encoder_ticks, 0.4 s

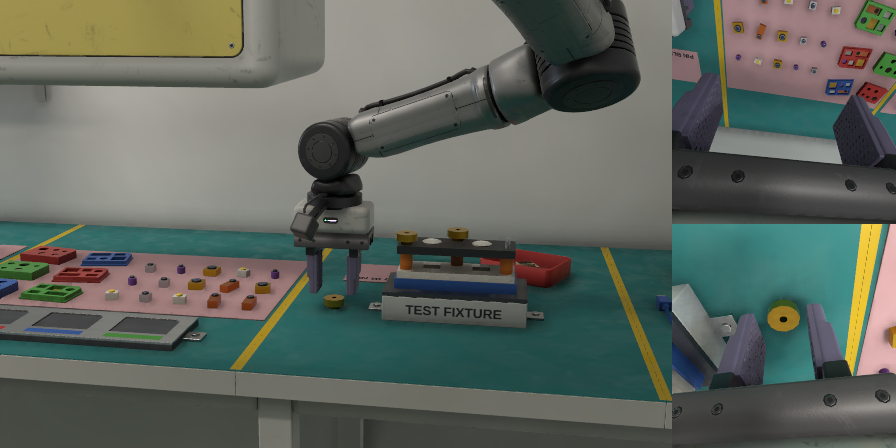R joints 66 27 -102 96 65 -70 76, 454 -88 35, -1 0 -100, 0 100 0, 37. L joints 82 34 -82 116 85 -96 80, 448 106 295, 0 0 -100, 0 100 0, 94. Torso joints 401. Base. Camera -658 -294 369, 96 18 -22, 18 -98 0
2794,2352,886,3139,2787,1248,2908,37,2975,2440,1120,3364,3018,953,2963,94,401,0,0,2048

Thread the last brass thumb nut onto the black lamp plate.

2785,2343,871,3117,2776,1269,2911,37,2976,2440,1120,3364,3018,953,2963,94,401,0,0,2048
